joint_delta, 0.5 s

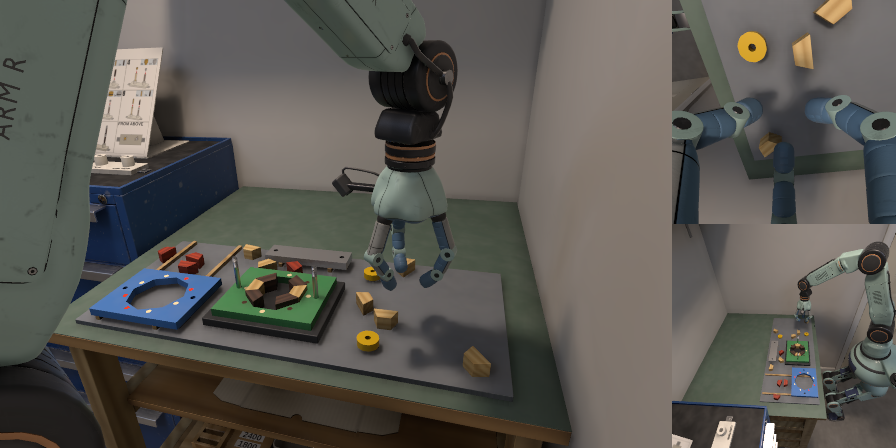R joints 28 9 110 6 52 7, 363 -196 120, -1 1 -100, 78 -63 -1, 38, tips 0 -27 147, 23 14 147, -23 13 146. Torso joints 190. Base. Camera -138 -256 417, 87 27 -41, 28 -96 -4

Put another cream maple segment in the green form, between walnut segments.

R622587482525444511501t500501500i500500500m500500500 B500500500
